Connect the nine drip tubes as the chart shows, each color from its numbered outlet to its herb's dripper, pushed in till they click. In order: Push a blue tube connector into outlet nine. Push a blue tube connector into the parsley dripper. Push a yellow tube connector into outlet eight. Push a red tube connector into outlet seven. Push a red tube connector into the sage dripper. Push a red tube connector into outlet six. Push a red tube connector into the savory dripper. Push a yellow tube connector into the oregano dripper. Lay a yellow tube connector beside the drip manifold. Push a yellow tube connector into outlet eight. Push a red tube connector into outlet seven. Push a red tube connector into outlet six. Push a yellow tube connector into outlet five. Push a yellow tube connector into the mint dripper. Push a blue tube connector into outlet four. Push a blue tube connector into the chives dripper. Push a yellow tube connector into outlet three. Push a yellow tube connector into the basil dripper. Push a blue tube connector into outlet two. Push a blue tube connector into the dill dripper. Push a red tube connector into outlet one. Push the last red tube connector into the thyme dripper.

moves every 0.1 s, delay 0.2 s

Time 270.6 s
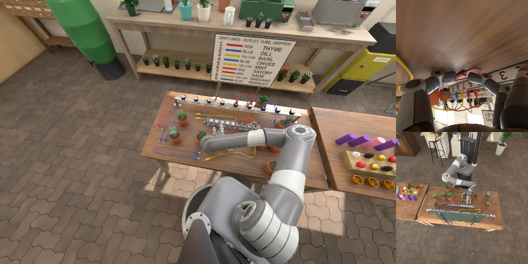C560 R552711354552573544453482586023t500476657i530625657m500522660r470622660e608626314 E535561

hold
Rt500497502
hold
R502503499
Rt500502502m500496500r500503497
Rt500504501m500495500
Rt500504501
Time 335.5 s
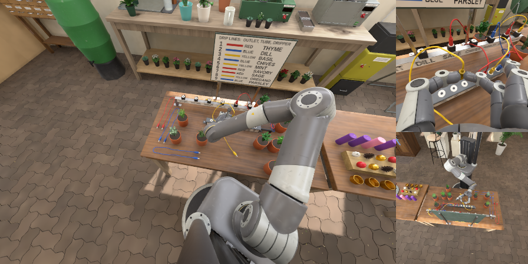C561 R561684382555545570580495440005t500484658i530595676m500513663r470595676e592583318 E535561

R506519499t500515491m500474479
R502511499500499500500t500518488m500485492
R500505500
Rm500485493
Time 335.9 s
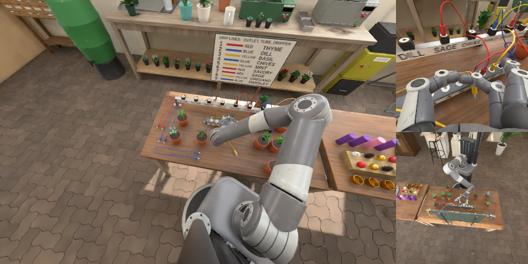C561 R565691382555545571580495441000t500484659i530595676m500502653r470595676e594588319 E535561

Rt500516489m500484491
Rt500517489m500483491
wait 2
Rt500513491i500494502m500487493r500493503
Rt500510492i500493503m500490495r500492503
R500499498499499500500t500505494i500503499m500498498r500503499
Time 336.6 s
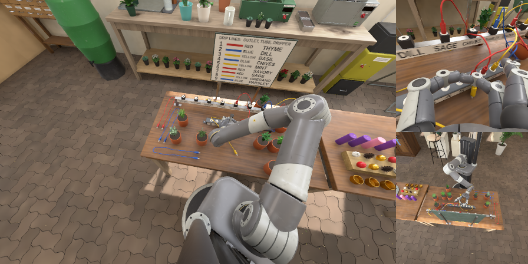C560 R565692382554545571581495441000t500486659i530595676m500503656r470595676e594589320 E535561

R501498495498499501500t500494499i500521489m500511503r500517491
R501497492496498502500t500488499i500524487m500521504r500531482
R501496490494496502500t500488501i500518489m500521505
R501496488493496502500t500491500i500516489m500513503r500516489
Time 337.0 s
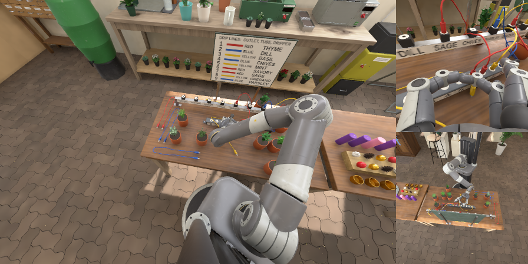C561 R565692381553547571582495442001t500484658i530603673m500508656r470600674e596587318 E535561

R502497487492496503500t500497500i500512490r500509493
R502500487491495503500t500499499m500501500
R502503488490495503500m500499500
R502506490490495503500t500501500r500502498e514495486
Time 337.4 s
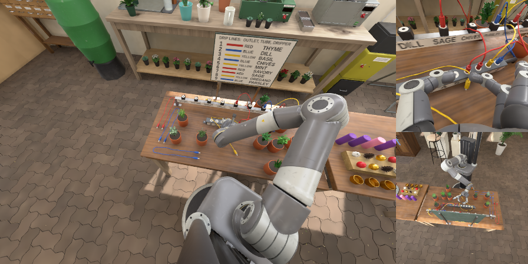C560 R565691376547557568585492449027t500474658i530622659m500524660r470623658e601580312 E535561

R502508490490495502500e515496487
R503510490490495502500
R502509491490495502500t500501500m500499500
R502509494491496502500
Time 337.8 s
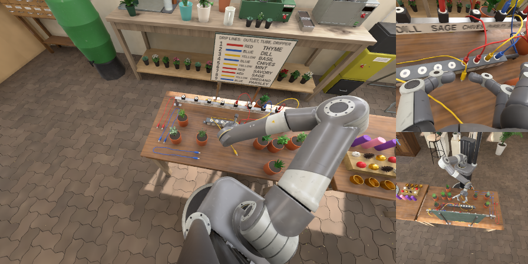C560 R566694371540568562589487457026t500474658i530624657m500523660r470623659e607578306 E535561

R504510498494497501500
R504510502496498501500
R504509504
R504507504
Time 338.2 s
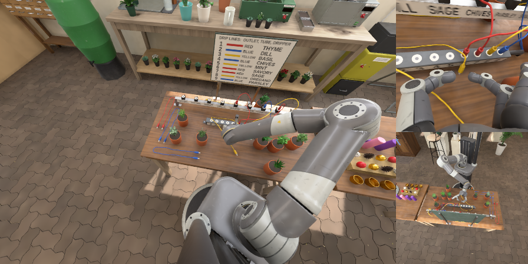C560 R567699369535575556592484463025t500475658i530624657m500523660r470623659e610578304 E535561

R503504503
hold
R500500500
hold
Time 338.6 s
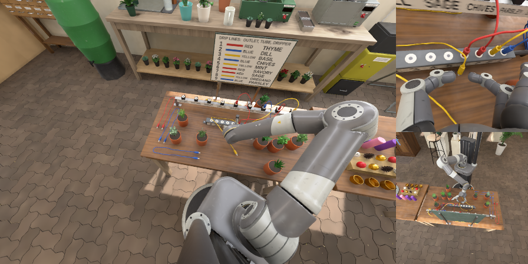C560 R569701370535576555592484464025t500475658i530624657m500523660r470623659e610580305 E535561

hold
R500500500500496500500e505504496
R500500500500492500500e512503490
R502500499500487500500
R502500499500483500500
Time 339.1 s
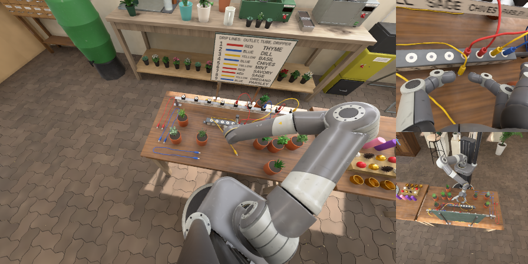C561 R569701370532576557593484468025t500475658i530624657m500523660r470623659e611580304 E535561

R501500499500481500500
R502500499500481501500
R502501500500481501500
R502501500500481501500
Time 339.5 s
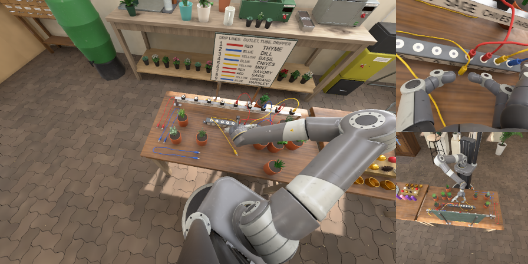C560 R569701370515576563599484495024t500475658i530624657m500523660r470623659e620579294 E535561

R502500500500481501500
R502500500500481501500
R502500501501481500500
R502500501501481500500
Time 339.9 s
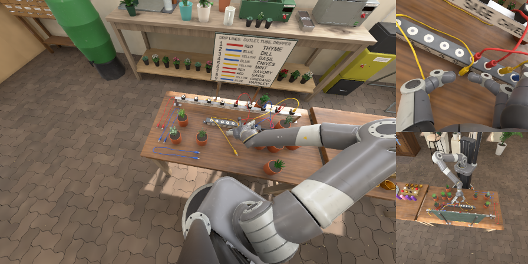C560 R569701370499576565597484520024t500475658i530625657m500523660r470623659e624577287 E535561

R502499502500480500500
R503499504500479500500i500498502r500502498
R504500506500479500500r500503497
R501501503499478500500i500497503r500505495
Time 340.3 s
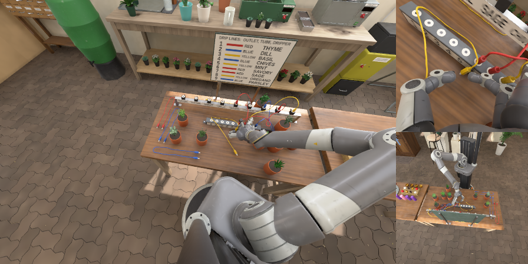C560 R569701370483575563588484544024t500475658i530627655m500523660r470620661e627575281 E535561

R500500502499478500500r500503498
R498500505500478500500i500496504r500503497
R497501507499477500500r500503497
R497501505499477500500r500500499
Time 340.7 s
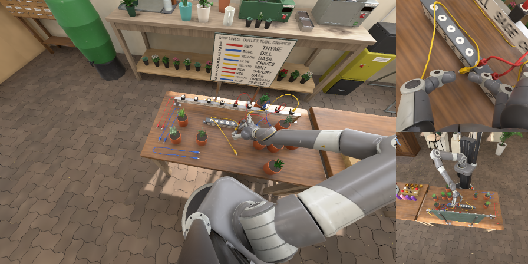C560 R571702370464575556572484568024t500475658i530626656m500523660r470626656e630576276 E535561

R497500504499476500500r500497503
R498501504499477500500r500497502
R497502505499478500500i500498502r500498502
R496502505498478500500m500502501r500497502
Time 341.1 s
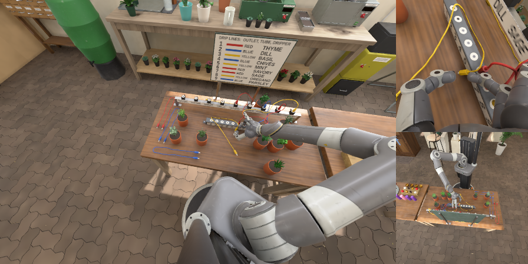C560 R571701371450575543548483586023t500475658i530624658m500521660r470628653e631579277 E535561

R496502506498477500500r500496504
R495502507498477500500m500503501e491510525
R493502506498477500500i500500499r500496504
R491502507497477500500i500501499m500506502r500498503
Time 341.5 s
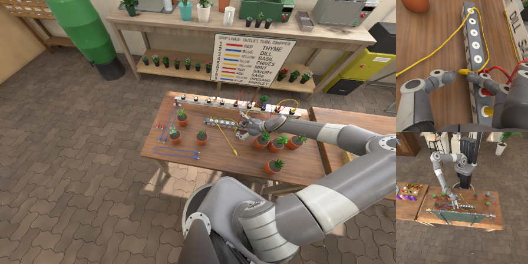C560 R572702371442575531527482595021t500475658i530623659m500519659r470625656e631582279 E535561

R490503507497476500500i500502498m500507503
R487503507497475500500i500505496m500509504
R485503507497475499500i500506495m500511505
R483504507497475499500i500505495m500513506r500501500
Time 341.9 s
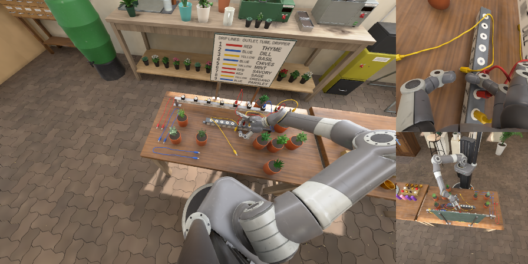C560 R574702371435575515500481598018t500475658i530621660m500516657r470623658e629587285 E535561

R481504507496475499500i500503496m500515507r500501499
R479504506496475499500i500503496m500517507r500501499
R477505505496474498500i500506493m500520508r500501499
R476505505496473498500i500506493m500522509r500504497
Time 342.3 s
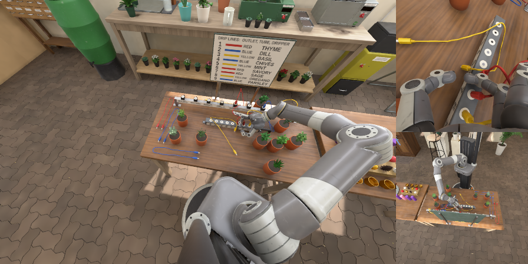C560 R575702372434575497474481595015t500475658i530622660m500513656r470623659e625592293 E535561

R474505505496473498500i500507492m500524510r500504496
R477506504496474497500i500507491m500525510
R490503503497476497500i500507491m500514504
R497502502498477497500i500507490m500510503
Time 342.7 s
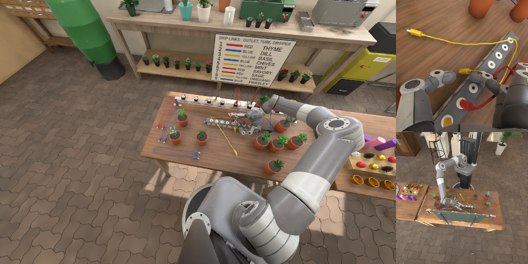C560 R571702372438575477447481583029t500475658i530622659m500527663r470625657e619597303 E535561

R495502503498478498500i500508489m500506502r500501499
R493503503498478498500i500509488m500503500
R492502503499478498500i500509488m500501500
R491501503499478497500i500509488m500499499r500499500
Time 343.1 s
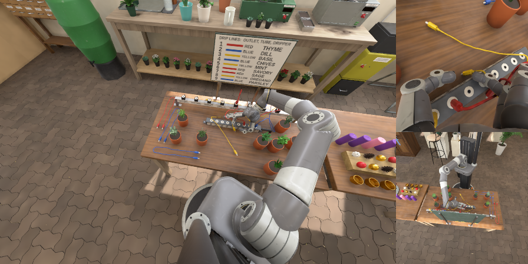C560 R572703372447575460425482564034t500475658i530626656m500532664r470626656e608601313 E535561

R489501503498478497500i500508488m500498499r500499501
R489500503498477498500i500507489m500498499
R489500503499477498500i500507490m500500499
R488500503499477497500i500506490m500502499
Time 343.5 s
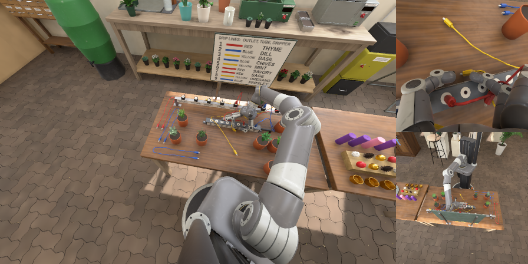C560 R572703373461575447410482541027t500475658i530630652m500525662r470625656e598605321 E535561

R487499504499475497500i500506490m500503500r500499501
R486499506498473498500t500501500i500506491
R486500507498472498500i500505491
R486501509498471498500t500502499i500505491m500507501
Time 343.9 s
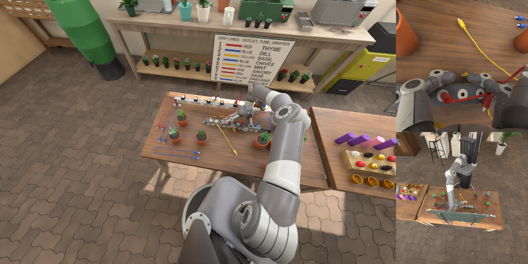C560 R572703372477576440403483516023t500474659i530631650m500520659r470625657e588606327 E535561

R487503510499469499500i500505491m500508502
R487505511499468500500t500503498i500505491m500509502
R487507510498468501500t500502499i500505491m500510503e465507511
R486509503498470502500t500501500i500505492m500510503
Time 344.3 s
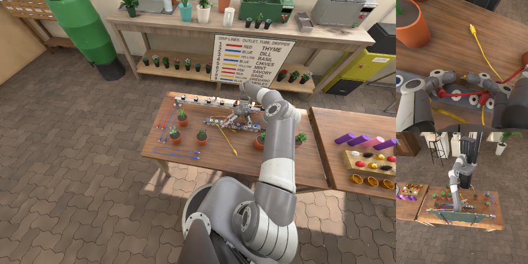C560 R572702374494578437401486492019t500476657i530631650m500518659r470624657e581605330 E535561

R498501503499506500500t500502500i500505492r500501499
R496501505i500504492
Ri500504492
Rt500500501i500504493m500503500
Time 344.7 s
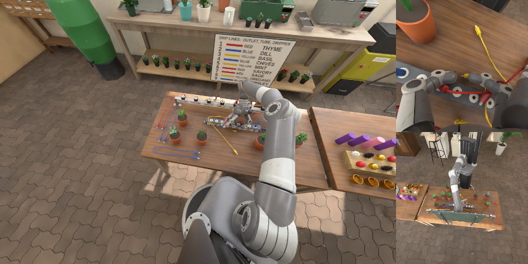C561 R574701373494577437401487494025t500478657i530632649m500526661r470625657e581604328 E535561

R494502500i500503493m500501500
R497501500i500503493m500501500
Ri500503494m500499500
R497501500i500503494
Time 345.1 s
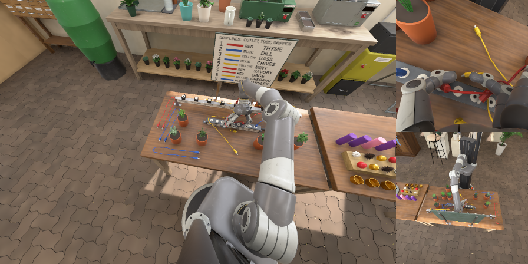C560 R574701373496577436401487490026t500477658i530632649m500526661r470625657e580604329 E535561

Ri500503494m500498500
R498500499i500503494
Ri500503493m500498499
R496500500t500499500i500504493
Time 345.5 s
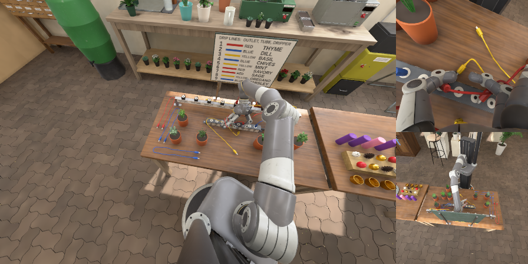C560 R575701373497577436401487489023t500477658i530631650m500524661r470625657e580604329 E535561

Ri500504493m500498499
Ri500504493
Ri500504493
Ri500504492
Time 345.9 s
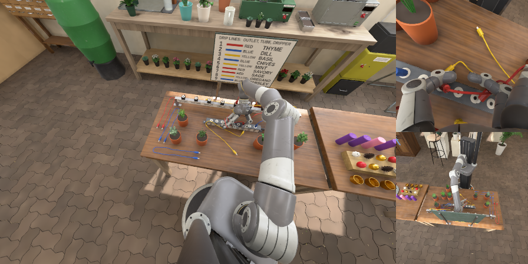C560 R574701372497576435402487488022t500476658i530631651m500522660r470625657e580604329 E535561

R498499500500499499500i500504492
R498497500501499498500i500504492
R498494499501499496500i500505492
R499491498501500494500t500501499i500505492
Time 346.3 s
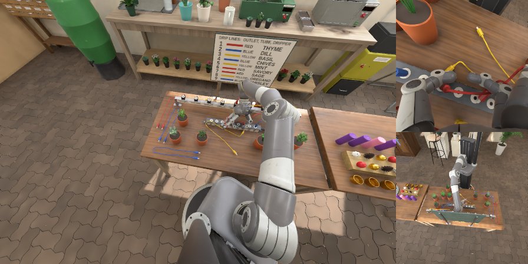C561 R575700372498577436401488489022t500476658i530631651m500521660r470625657e580602328 E535561

R500490498501501493500i500505492
R500489498502501493500i500505492
R500489498502500493500i500505492
R500489498501500493500i500505492
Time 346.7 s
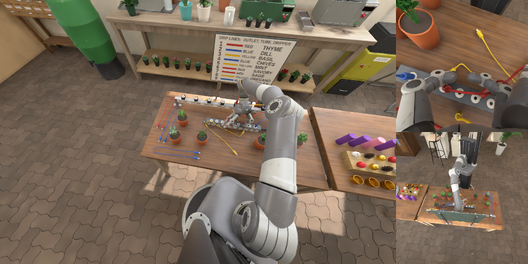C561 R575696371503578437400497491021t500477657i530631651m500521660r470625657e580596327 E535561

R500488499502501492500t500500501i500504492
R501486500502502492500i500504492m500500501
R502484501503503491500i500504493r500500501
R503483503504504490500i500504493
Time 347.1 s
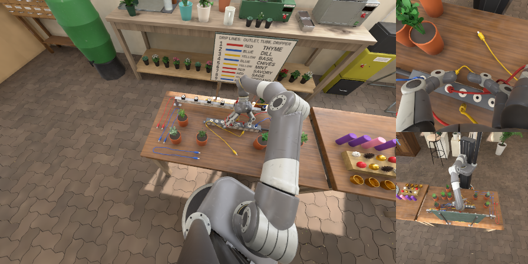C561 R576692371509579439400506493021t500477658i530631650m500521660r470625657e580592326 E535561

R503483503504504491500i500504493
R504483504504504491500i500504493
R507483506504504490500i500504493m500500499
R508483507505504490500i500497502
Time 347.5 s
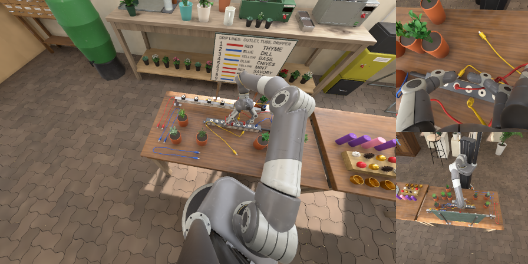C560 R578685372516580442402520500021t500477658i530631650m500521661r470624658e578584325 E535561

R509483509506503490500i500494506r500502498
R510484510506503490500
R510484510505503491500i500498501
R510486509504502491500r500504497
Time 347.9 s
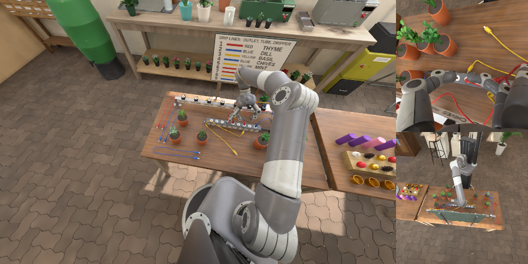C560 R582677375525581448407535508021t500477658i530625657m500521660r470623658e575579324 E535561

R508489507503501493500r500504496
R504492504502501495500i500503497
R502496502i500503497
R501499500501500499500i500503497
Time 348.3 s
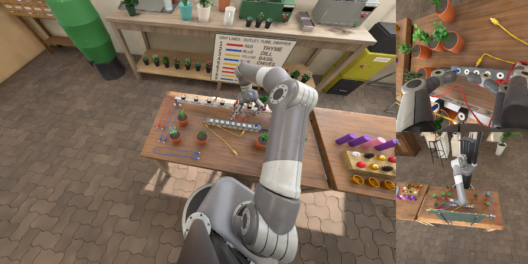C560 R586672379533581451411545514021t500477658i530620661m500521660r470625656e572576323 E535561

Ri500503497
R500500500i500503497r500500501
Ri500503497
Rr500499501
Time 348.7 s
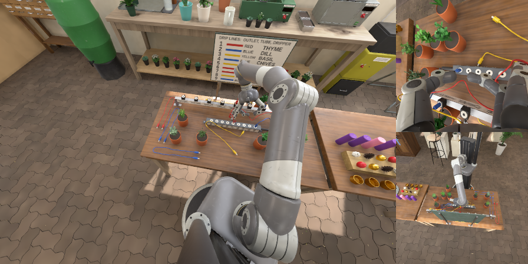C560 R586671379534581452412546515021t500477658i530618663m500521660r470627655e571575323 E535561

Rr500498502
hold
Ri500506495
hold
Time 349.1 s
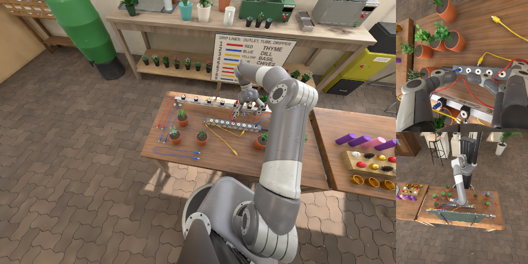C560 R586671379534581452412546514021t500477658i530616665m500521660r470624657e571575323 E535561

Rr500500499
Ri500505496
Ri500505496r500501498
Ri500505496
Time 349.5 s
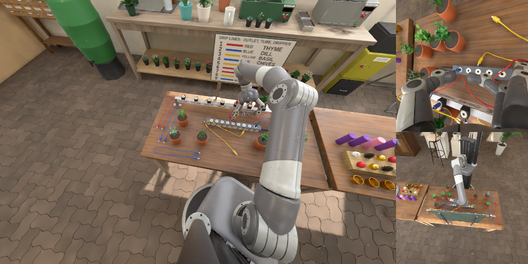C560 R586671379534581452412546514021t500477658i530618663m500521660r470623658e571575323 E535561

Ri500504496r500504496
Rr500504495
hold
Rr500503497
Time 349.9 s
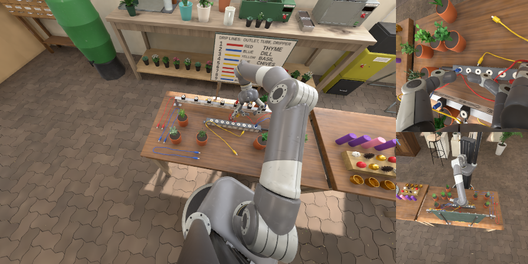C561 R586671379534581452412546514021t500477658i530623658m500521660r470620661e571575323 E535561

hold
Rr500503497
Rr500507494
hold
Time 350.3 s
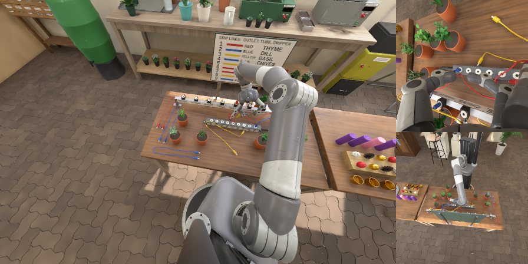C561 R586671379534581452412546514021t500477658i530624657m500521660r470618663e571575323 E535561

hold
Rr500503497
hold
hold
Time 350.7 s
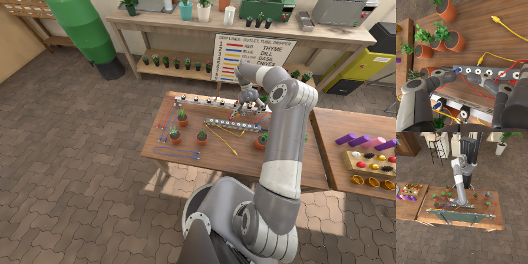C561 R586671379534581452412546514021t500477658i530624657m500521660r470624658e571575323 E535561

Rr500503497
hold
hold
R499501499500500503500
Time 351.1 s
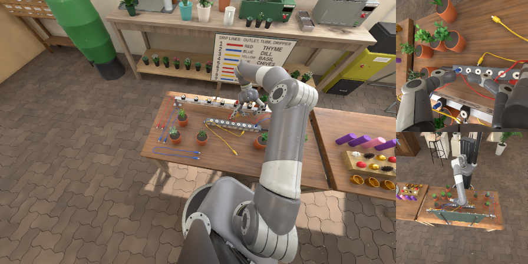C561 R586671379534581452412546514021t500477658i530624657m500521660r470621660e571575323 E535561

R498503498499500505500
R498505497498500509500
R497508497498501512500
R497509496497501515500
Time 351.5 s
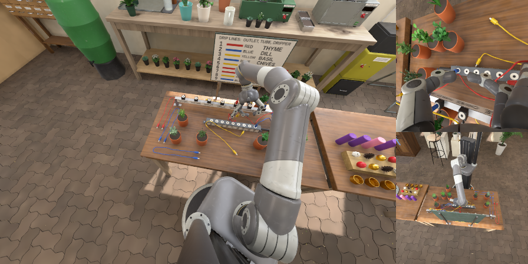C560 R585672379530582451410541514021t500477658i530624657m500521660r470622660e572575323 E535561

R496509495497500516500
R496510495497499516500r500505496
R495509496496499517500
R495507496496498517500
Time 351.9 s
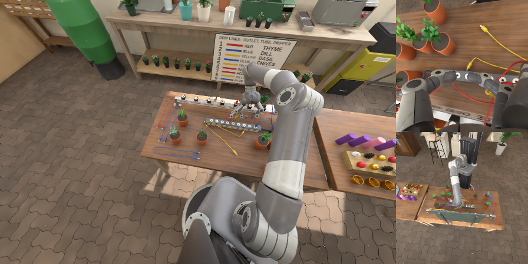C561 R583676377511584447403521513021t500477658i530624657m500521660r470622660e579579322 E535561

R495505495496497516500
R494500495495496515500
R494497496494495514500
R494497496494494513500
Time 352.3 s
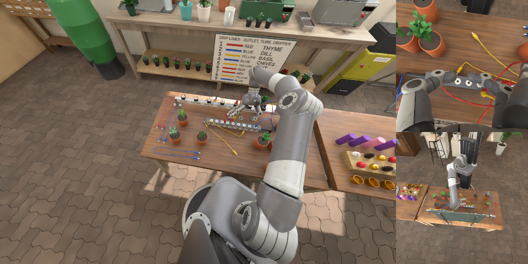C560 R581679375493581442400497508021t500477658i530624657m500521660r470626656e584585323 E535561

R495497496495494512500
R497497497496496508500r500499500
R498498498497497505500
hold
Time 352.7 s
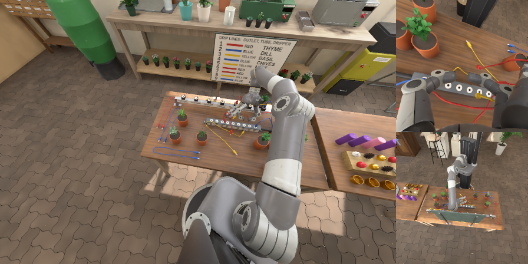C561 R578677373484574435402479500021t500477658i530624657m500521660r470626656e583592325 E535561

R499500499r500501500
Rr500500501
Rr500500501
hold
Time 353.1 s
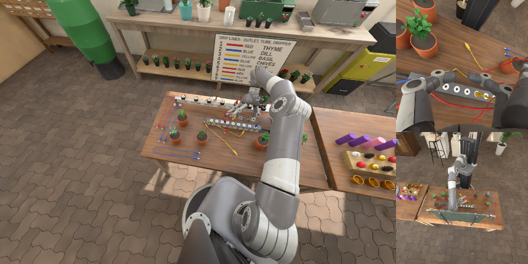C560 R578677373483572433403476499021t500477658i530624657m500521660r470626656e582594326 E535561

hold
hold
hold
R500500500500500501500
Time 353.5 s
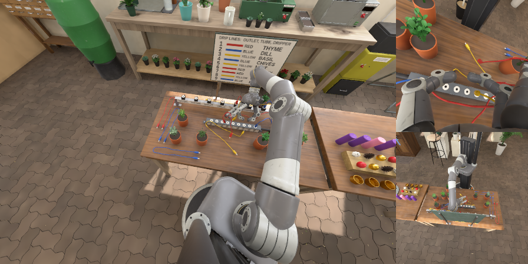C560 R578677373483572433403476499021t500477658i530624657m500521660r470624658e582594326 E535561

Rr500501498
hold
Rr500503497
Rr500504495
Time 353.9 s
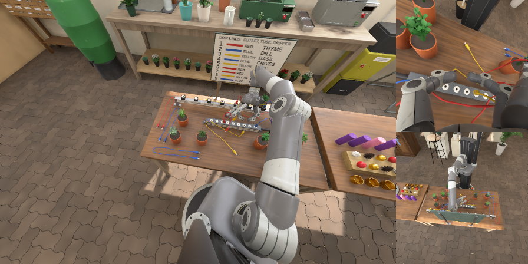C561 R578677373482572433403475499021t500477658i530624657m500521660r470621660e582594326 E535561

hold
Rr500506493
Rr500506493
Rr500506492
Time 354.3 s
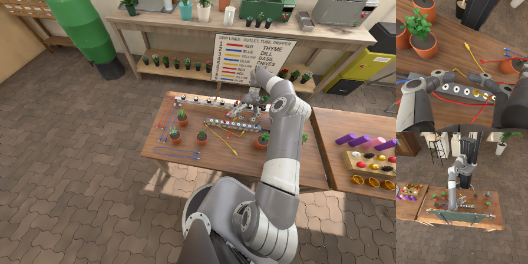C561 R578677373482572433403475499021t500477658i530624657m500521660r470621660e582594326 E535561

Rr500507490
Rr500509489
Rr500510487
Rr500510487
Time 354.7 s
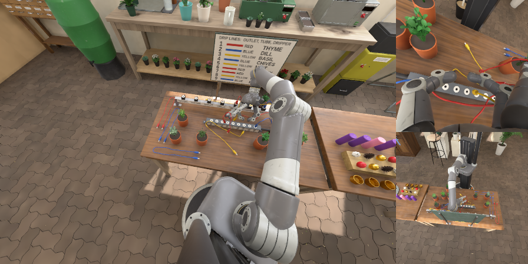C561 R578677373482572433403475499021t500477658i530624657m500521660r470623659e582594326 E535561

Rr500510487
Rr500509488
Rr500508489
Rr500506490
